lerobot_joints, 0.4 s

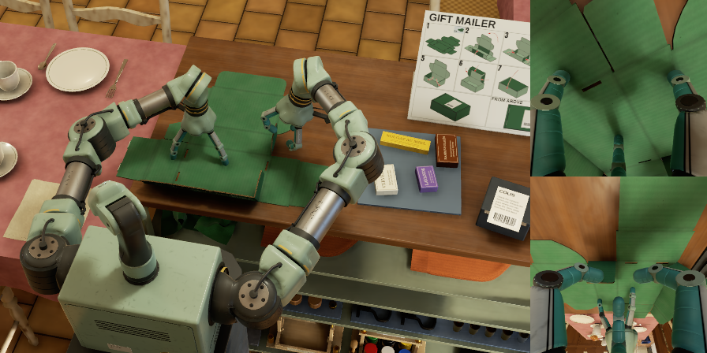R joints 107 29 -109 69 -88 91 39, 600 -161 100, 1 25 -97, -87 49 12, 46, tips 0 -31 132, 26 15 132, -27 16 132. L joints 83 12 -77 66 -142 121 13, 592 66 14, 0 0 -100, 100 5 0, 142, tips 0 82 147, 71 -41 147, -70 -41 147. Torso joints 291. Base. Camera -640 -411 1555, 60 15 -79, 21 -98 -3
{"right_j1.pos": 106.5, "right_j2.pos": 28.7, "right_j3.pos": -108.9, "right_j4.pos": 69.2, "right_j5.pos": -88.0, "right_j6.pos": 91.3, "right_j7.pos": 38.6, "right_grip.pos": 32, "right_thumb_x.pos": 0.0, "right_thumb_y.pos": -31.1, "right_thumb_z.pos": 132.3, "right_index_x.pos": 26.3, "right_index_y.pos": 15.2, "right_index_z.pos": 132.2, "right_middle_x.pos": -26.8, "right_middle_y.pos": 15.6, "right_middle_z.pos": 132.2, "left_j1.pos": 83.2, "left_j2.pos": 12.1, "left_j3.pos": -77.2, "left_j4.pos": 65.6, "left_j5.pos": -141.9, "left_j6.pos": 120.6, "left_j7.pos": 13.4, "left_grip.pos": 100, "left_thumb_x.pos": 0.0, "left_thumb_y.pos": 82.0, "left_thumb_z.pos": 146.9, "left_index_x.pos": 71.0, "left_index_y.pos": -41.3, "left_index_z.pos": 146.6, "left_middle_x.pos": -70.5, "left_middle_y.pos": -40.7, "left_middle_z.pos": 147.0, "t1.pos": 291.1, "forward.pos": 0.0, "left.pos": 0.0, "turn_left.pos": 0.0}

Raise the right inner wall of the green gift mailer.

{"right_j1.pos": 110.0, "right_j2.pos": 41.6, "right_j3.pos": -113.7, "right_j4.pos": 87.8, "right_j5.pos": -94.6, "right_j6.pos": 89.8, "right_j7.pos": 44.3, "right_grip.pos": 32, "right_thumb_x.pos": 0.0, "right_thumb_y.pos": -31.1, "right_thumb_z.pos": 132.2, "right_index_x.pos": 26.5, "right_index_y.pos": 15.4, "right_index_z.pos": 132.2, "right_middle_x.pos": -27.1, "right_middle_y.pos": 15.7, "right_middle_z.pos": 132.1, "left_j1.pos": 81.5, "left_j2.pos": 10.2, "left_j3.pos": -79.3, "left_j4.pos": 62.5, "left_j5.pos": -142.8, "left_j6.pos": 119.6, "left_j7.pos": 12.8, "left_grip.pos": 94, "left_thumb_x.pos": 0.0, "left_thumb_y.pos": 76.3, "left_thumb_z.pos": 148.8, "left_index_x.pos": 64.0, "left_index_y.pos": -35.4, "left_index_z.pos": 150.0, "left_middle_x.pos": -61.7, "left_middle_y.pos": -23.7, "left_middle_z.pos": 151.6, "t1.pos": 290.3, "forward.pos": 0.0, "left.pos": 0.1, "turn_left.pos": 0.0}
